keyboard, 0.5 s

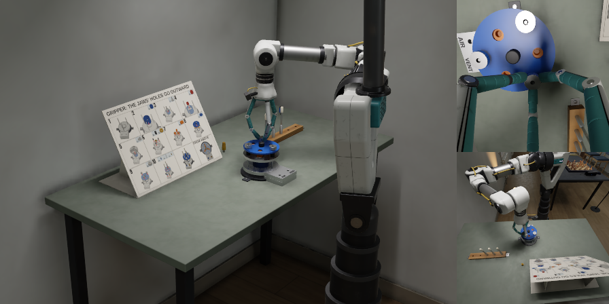R 127 929 2269, 0 100 0, -25 0 97, 17, tips 0 -15 198, 12 8 199, -13 8 198. Base. Camera 1043, 0 40 92, 100 -1 0

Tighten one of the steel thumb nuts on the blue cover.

> s1 z14 thumb 0 -28 9 index 34 17 14 middle -28 23 12
